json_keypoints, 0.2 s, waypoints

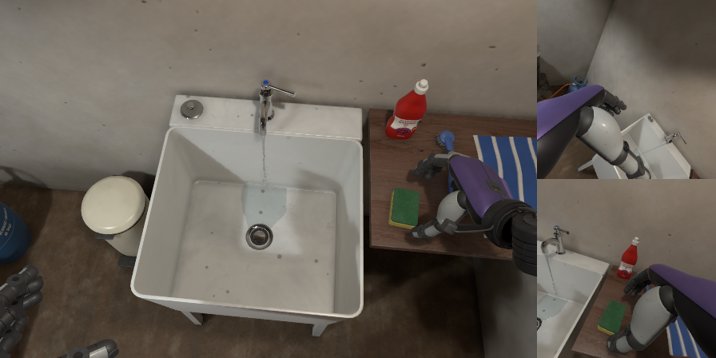R 507 -728 393, 28 15 -95, 59 -80 5, 128, tips 27 5 217, 41 159 219, 11 159 219, -17 70 116, -38 69 104. L 718 -8 658, 15 -89 -44, -94 -26 22, 168, tips 26 18 216, 37 -182 218, 7 -183 219, -22 -184 213, -49 -181 180. Camera 443 -199 1319, 34 -27 -90, -64 -77 -1
{"right": {"points": [474.1, -746.2, 506.7, 463.1, -669.0, 389.2, 551.3, -787.9, 396.3], "thumb": [26.7, 4.5, 217.4], "index": [41.1, 158.7, 219.1], "middle": [10.9, 159.1, 219.0], "ring": [-17.3, 70.5, 115.7], "little": [-37.7, 68.7, 104.4]}, "left": {"points": [700.2, 98.5, 710.0, 629.3, -32.8, 678.7, 805.9, 16.6, 636.9], "thumb": [26.2, 18.5, 216.2], "index": [36.9, -182.3, 218.3], "middle": [7.0, -182.9, 219.3], "ring": [-21.9, -184.0, 212.7], "little": [-49.1, -180.8, 180.0]}}

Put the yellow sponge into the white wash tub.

{"right": {"points": [482.2, -741.0, 482.9, 477.8, -672.6, 365.9, 552.9, -773.8, 371.9], "thumb": [26.7, 17.5, 217.4], "index": [41.1, 145.7, 219.1], "middle": [10.9, 147.1, 219.0], "ring": [-17.4, 70.5, 115.8], "little": [-37.4, 68.8, 104.4]}, "left": {"points": [700.0, 98.5, 709.9, 629.2, -32.7, 678.6, 805.8, 16.6, 636.9]}}
